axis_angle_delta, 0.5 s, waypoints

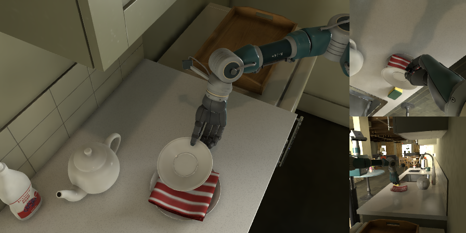R 516 -89 134, 2 90 -44, -1 -44 -90, 0, tips 16 53 121, 21 66 125, 4 66 124, -13 64 121, -27 67 109. Camera 296 398 869, 32 -56 -76, -87 -49 -1

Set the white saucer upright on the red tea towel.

position: -0.5 0.5 -0.1; rotation: 0.22 0.28 0.93 1.3; thumb: 0.2 1.7 -1.0; index: -0.1 -1.5 -0.5; middle: 0.1 -0.5 -0.1; ring: 0.0 -0.1 0.0; little: 0.0 0.0 0.0
